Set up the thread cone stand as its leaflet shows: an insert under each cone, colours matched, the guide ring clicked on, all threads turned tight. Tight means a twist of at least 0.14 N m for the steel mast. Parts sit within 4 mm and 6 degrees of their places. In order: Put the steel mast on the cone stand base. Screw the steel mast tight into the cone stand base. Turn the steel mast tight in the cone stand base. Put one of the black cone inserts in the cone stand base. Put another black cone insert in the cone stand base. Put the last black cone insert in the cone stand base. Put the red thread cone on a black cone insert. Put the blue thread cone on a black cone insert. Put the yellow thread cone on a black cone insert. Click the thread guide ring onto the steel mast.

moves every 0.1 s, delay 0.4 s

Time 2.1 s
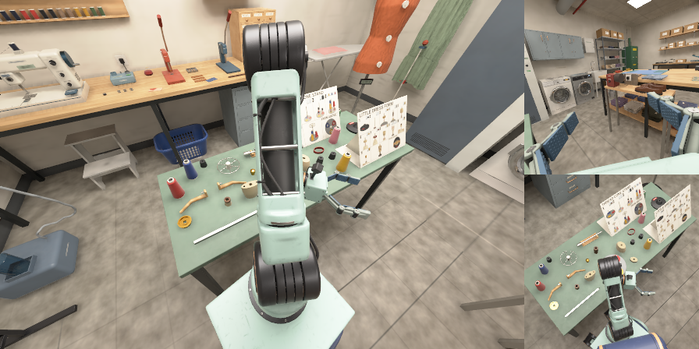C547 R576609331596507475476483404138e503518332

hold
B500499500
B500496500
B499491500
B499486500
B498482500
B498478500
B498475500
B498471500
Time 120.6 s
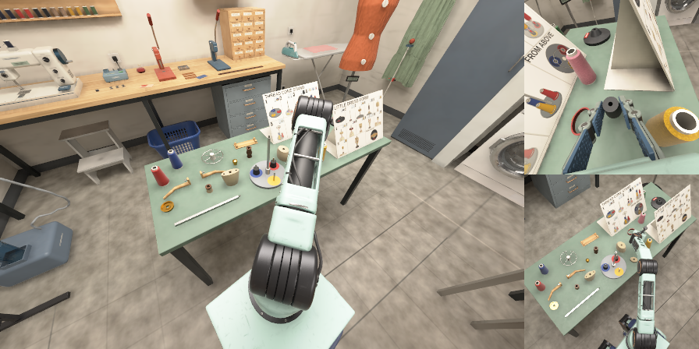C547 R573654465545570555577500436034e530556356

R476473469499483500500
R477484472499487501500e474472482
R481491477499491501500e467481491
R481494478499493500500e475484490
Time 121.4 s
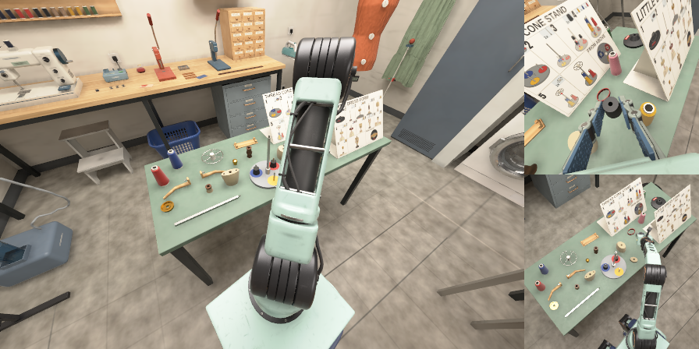C547 R559628444516570569597500477034e522521334

R461501460499487501500
R462502461499487501500
R461504461498486500500
R461507461498484500500
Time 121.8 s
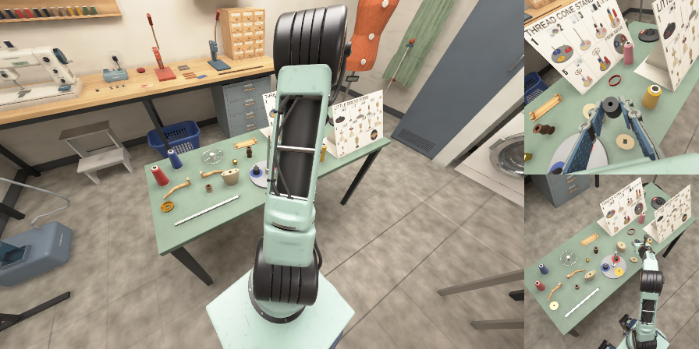C547 R546625430506571571600499492034e516514327

R464509465499482501500
R469510471500481501500
R475513477500480501500
R480514484500481501500
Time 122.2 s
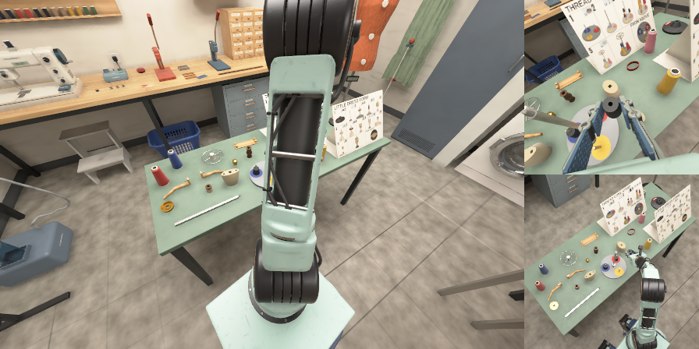C547 R529626413492571570599499512034e512507316

R486516489500481501500
R490517492500482501500
R494521495500486501500
R497523498500491500500
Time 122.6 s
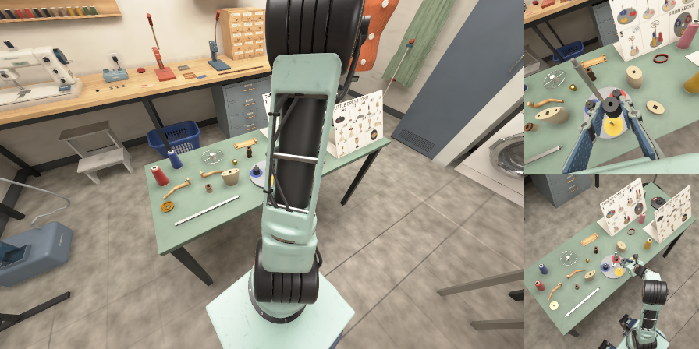C547 R517630401473571565592499539034e513506314

R499520499
R500514500
R500507500
hold
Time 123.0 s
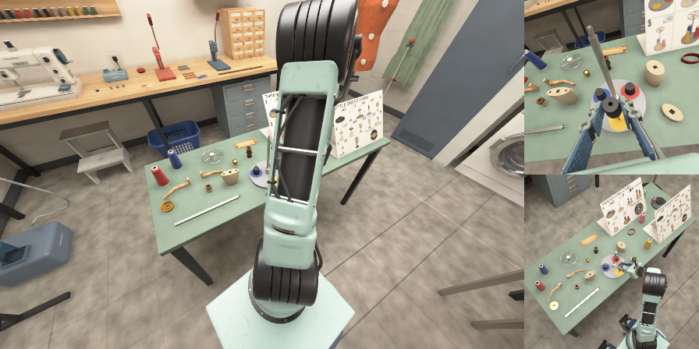C547 R513639398458570557581500559034e517511323

hold
hold
hold
R502500500499500500500
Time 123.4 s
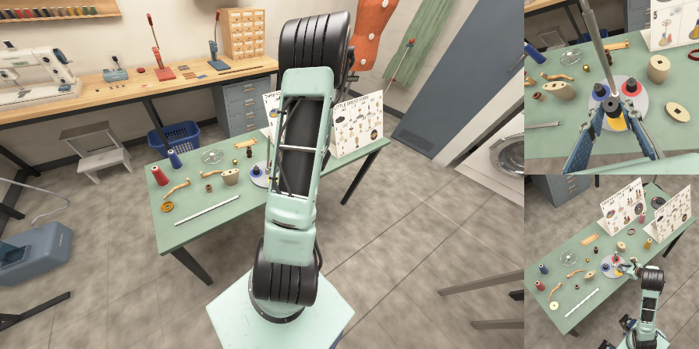C547 R513644398457570556579500561034e518516329

R503500500
R503501501
R501503500
R500508500
R500513500
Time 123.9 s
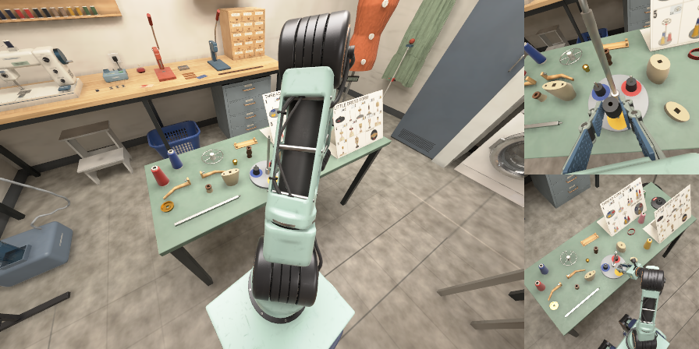C547 R514644398457571556579500561034e518516329

R500518500
R500521500
R500525500
R500526500
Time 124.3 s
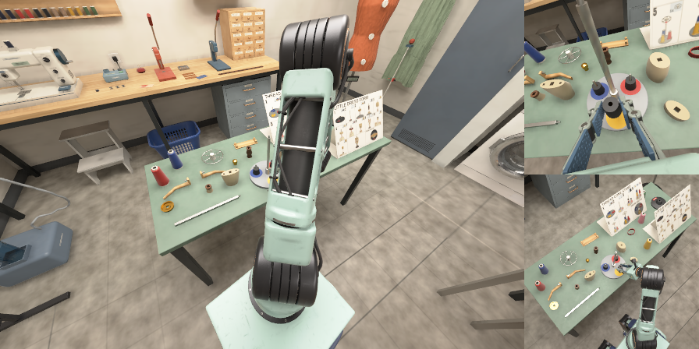C547 R514646398457571556579500561034e519517330

R500521500
R500515500
R500509499
hold
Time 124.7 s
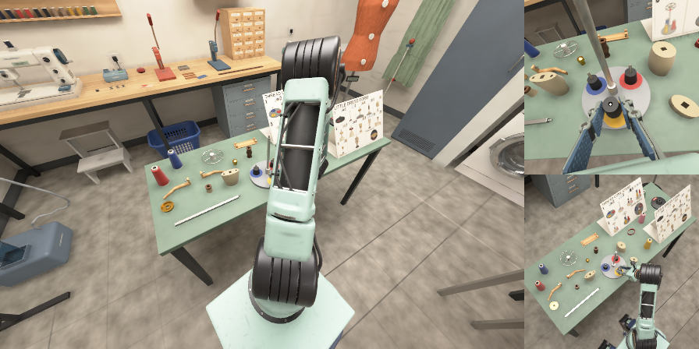C547 R514656398457571556579501561034e520524337

hold
hold
R501499500500500500512
hold
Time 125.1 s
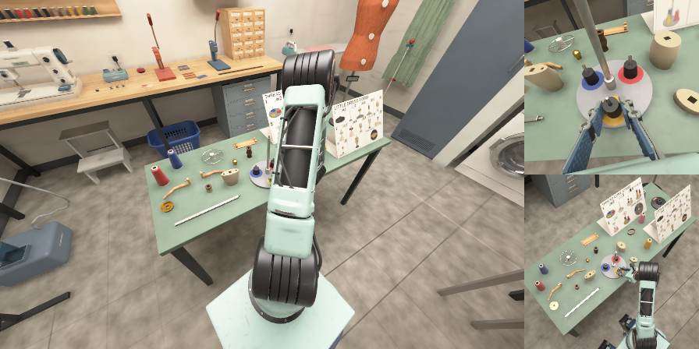C547 R514662398457571556579500561034e521529342

hold
hold
hold
hold
R501495498
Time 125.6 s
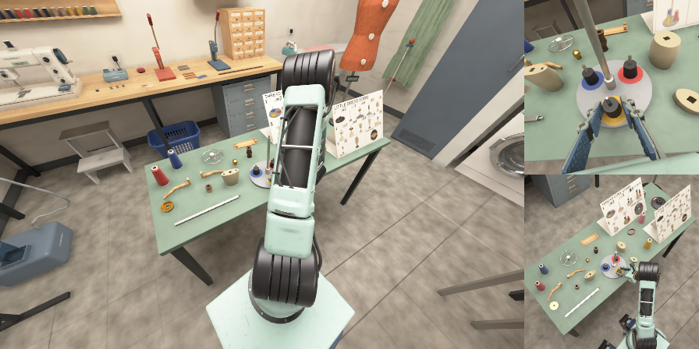C547 R514662398457571556579500561046e521529342

R504489495
R508480490
R509472487500499500527
R506468486500497501500
R500467486500496501500
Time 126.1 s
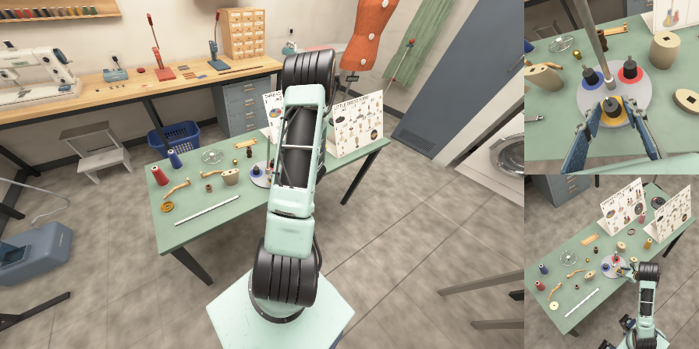C547 R514661397457571556579500561047e521528342

R481471491500493500500
R461477497500491500500
R451482501499490500500
R449485501499490500500
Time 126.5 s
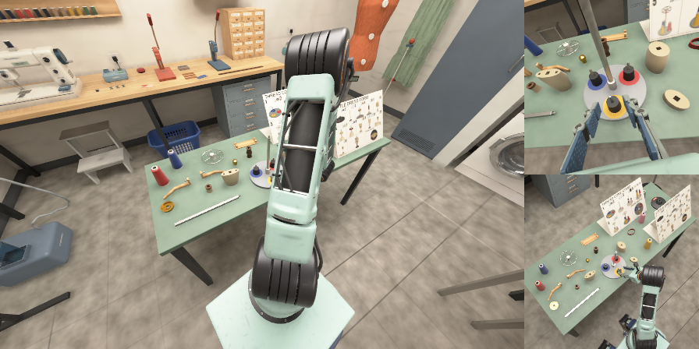C547 R518648392456571555578500563062e521517329

R449486502500491500500
R448487503501492501500
R449488503501492501500
R449489502500492501500
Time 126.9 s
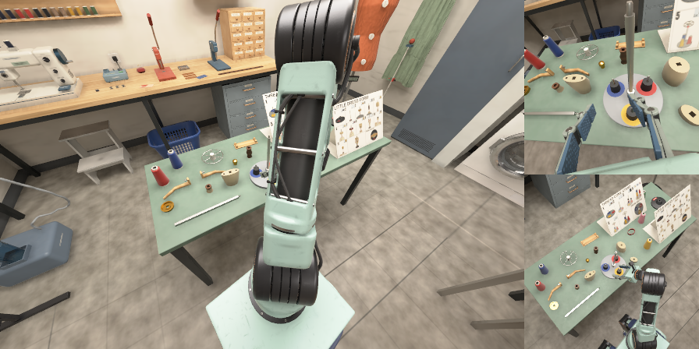C547 R504639390450571549571500571074e515511323

R448488503500492501500
R448489503501492501500
R448490502501493501500
R448491502501493502500
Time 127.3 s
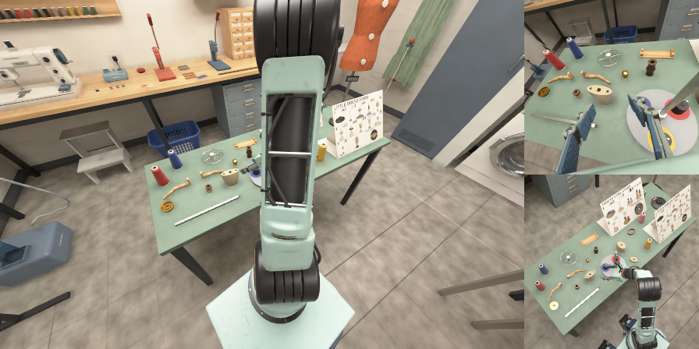C547 R481633391444571543561500579074e508508318

R449491502501493502500
R448491502501493502500
R447491502501494502500
R447492502501494502500
